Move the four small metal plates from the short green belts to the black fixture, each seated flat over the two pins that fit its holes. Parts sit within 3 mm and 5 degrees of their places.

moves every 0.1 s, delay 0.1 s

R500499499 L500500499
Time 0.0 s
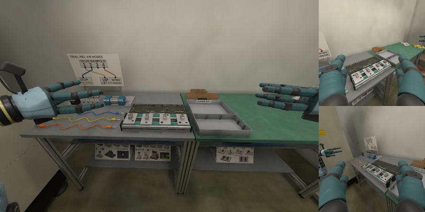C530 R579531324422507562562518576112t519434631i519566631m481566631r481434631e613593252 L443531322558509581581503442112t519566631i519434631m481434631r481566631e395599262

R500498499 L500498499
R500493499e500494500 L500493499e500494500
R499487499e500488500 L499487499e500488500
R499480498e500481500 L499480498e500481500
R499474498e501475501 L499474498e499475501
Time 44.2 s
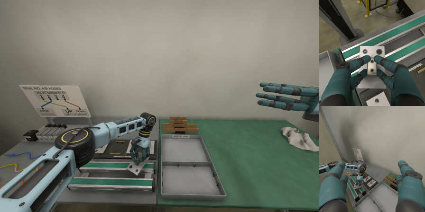C530 R579531324422507562562518576112t519434631i519566631m481566631r481434631e613593251 L469632334474586455414501551005t518511628i519490629m481485630r481516630e436567300

L477495517501539500500
L476496518501539501500
L476497518500539501500
L476498517500539500500
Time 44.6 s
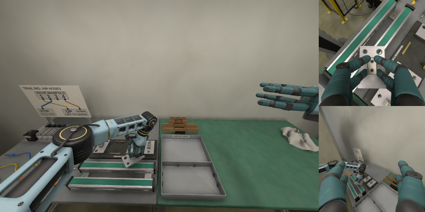C530 R579531324422507562562518576112t519434631i519566631m481566631r481434631e613593251 L461631341457586472446500584005t518511628i519490629m481485630r481516630e435564301

L476499516500539500500
L476499516501539500500
L476499516501538500500
L476499517501538500500
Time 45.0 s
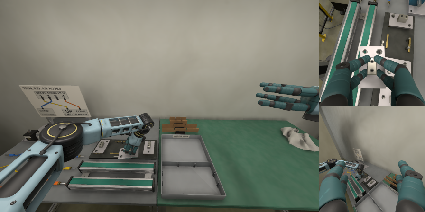C530 R579531324422507562562518576112t519434631i519566631m481566631r481434631e613593251 L453631347449586495490500600005t518511628i519490629m481485630r481516630e427560300

L476500517500538500500
L476501517500538500500
L476501516500539500500e468489487
L476501516501538500500
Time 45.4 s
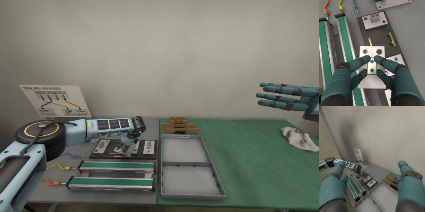C530 R579531324422507562562518576112t519434631i519566631m481566631r481434631e613593251 L445631354452586518536500593005t518511628i519490629m481485630r481516630e417557297

L475502516500538500500
L475503516500538500500
L475504517500538500500
L475504517501538499500
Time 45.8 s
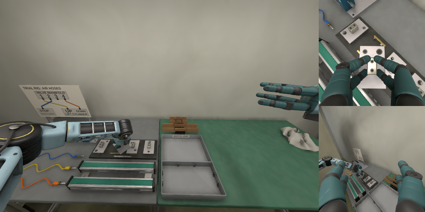C530 R579531324422507562562518576112t519434631i519566631m481566631r481434631e613593252 L437632361465586537574501567005t518511628i519490629m481485630r481516630e405554291

L475506517501538499500
L475507517501538499500
L476509517501536500500
L480512513501529500500
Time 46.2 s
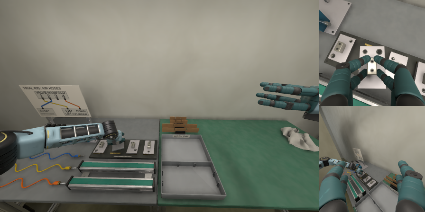C530 R579531324422507562562518576112t519434631i519566631m481566631r481434631e613593252 L429634367486586549596500527005t519511628i519490629m481485630r481516630e396555284

L486514509501519500500
L492514504501510499500e501505502
L497512501
L500510499
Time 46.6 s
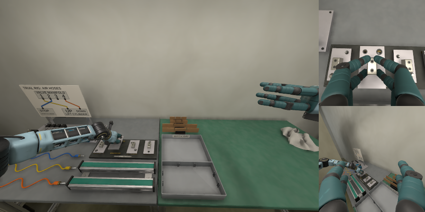C530 R579531324422507562562518576112t519434631i519566631m481566631r481434631e613593252 L424639371500586551600500500005t519511628i519490629m481485630r481516630e394558281

L500508498
L500506498
L500503499
L500501499
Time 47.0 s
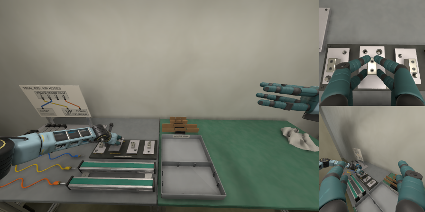C530 R579531324422507562562518576112t519434631i519566631m481566631r481434631e613593252 L424643371501586551600499499005t519511628i519490629m481485630r481516630e394559282

hold
hold
hold
L501501499501500501500
L502504499
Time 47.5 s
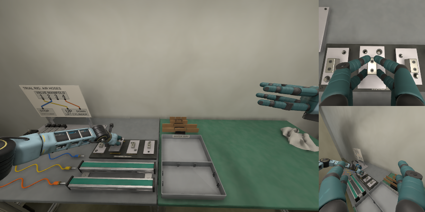C530 R579531324422507562562518576112t519434631i519566631m481566631r481434631e613593252 L424644371501586551600499499005t519511628i519490629m481485630r481516630e394559282

L502505499501499501500
L501505498
L500505498
L499506498
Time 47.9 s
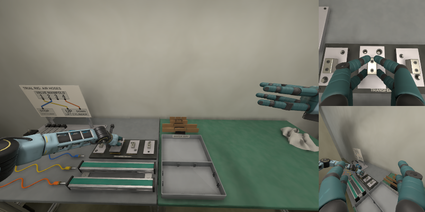C530 R579531324422507562562518576112t519434631i519566631m481566631r481434631e613593252 L425645372500585552600501500005t519511628i519490629m481485630r481516630e395560283

L499507499
L499507499
L500507499
L500505499
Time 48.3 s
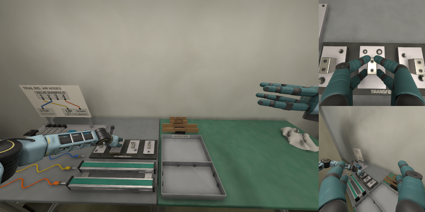C530 R579531324422507562562518576112t519434631i519566631m481566631r481434631e613593252 L425648372500585552600500500005t518511628i519490629m481485630r481516630e396561284

L500503499
hold
hold
hold
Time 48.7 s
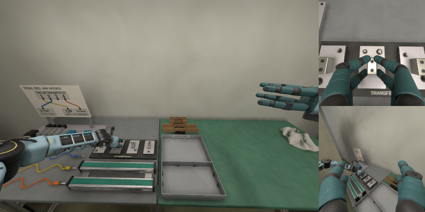C530 R579531324422507562562518576112t519434631i519566631m481566631r481434631e613593252 L425650372500585553600501500005t519511628i519490629m481485630r481516630e396562284

L500501499t500486493i500523487m500525487r500474487
Lt500495498i500508497m500509497r500491497
Lt500501500i500499500m500499500r500501500
Lt500504500i500497500m500497500r500503500
Lt500506500i500494500m500495500r500505500
Lt500513502i500485501m500491500r500510500
Li500482502m500490500r500511500
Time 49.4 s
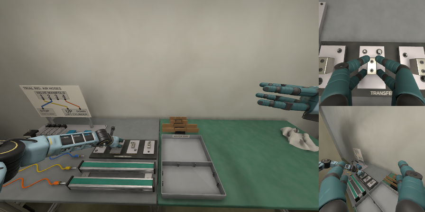C530 R579531324422507562562518576112t519434631i519566631m481566631r481434631e613593252 L425650372500585552600501500013t519516629i519487629m481481630r481520630e396562284

Li500486502m500490501r500511501
Lt500503501i500495501m500492501r500509501
Lt500502501i500500501m500494501
L499500499
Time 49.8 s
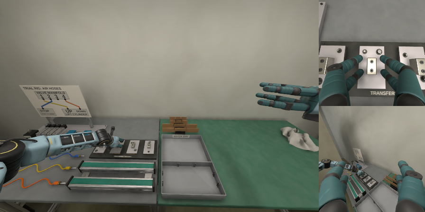C530 R579531324422507562562518576112t519434631i519566631m481566631r481434631e613593252 L425650372500585552600501500037t519525631i519472631m481472631r481529631e396562284

L499493499
L499485499r500501501
L500474498m500502500r500496500
L501466496m500504500r500494500
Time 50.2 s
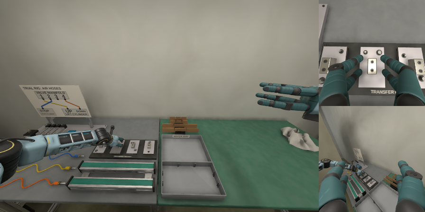C530 R579531324422507562562518576112t519434631i519566631m481566631r481434631e613593252 L425647372500585552600501500037t519526631i519474631m481469631r481532631e396561283

L502458493
L504453490m500503500e489479488
L506451487
L507451485
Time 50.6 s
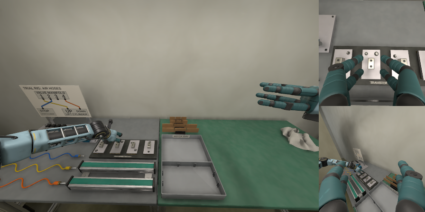C530 R579531324422507562562518576112t519434631i519566631m481566631r481434631e613593252 L425632370500585553600501500036t519526631i519474631m481473631r481527631e392556280

L506453485
L506457486
L504467490
L502478494
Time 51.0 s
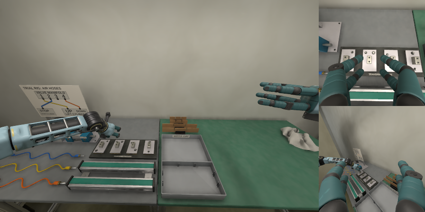C530 R579531324422507562562518576112t519434631i519566631m481566631r481434631e613593252 L428616365499585553600501500036t519526631i519474631m481473631r481527631e388550274

L501488497
hold
hold
hold
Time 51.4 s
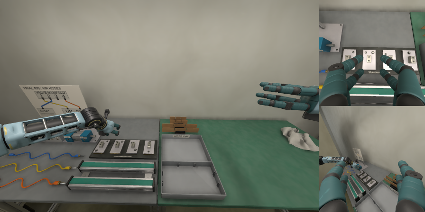C530 R579531324422507562562518576112t519434631i519566631m481566631r481434631e613593252 L428612364500585552600501500036t519526631i519474631m481473631r481527631e387549273

hold
hold
hold
hold
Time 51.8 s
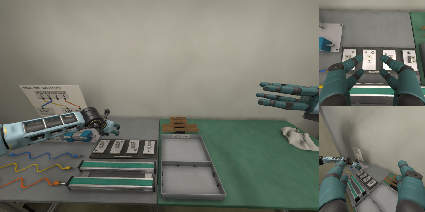C530 R579531324422507562562518576112t519434631i519566631m481566631r481434631e613593252 L428612364500585552600501500036t519526631i519474631m481473631r481527631e387549273

hold
hold
hold
hold
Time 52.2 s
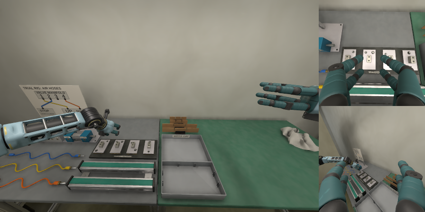C530 R579531324422507562562518576112t519434631i519566631m481566631r481434631e613593252 L428612364500585552600501500036t519526631i519474631m481473631r481527631e387549273

done
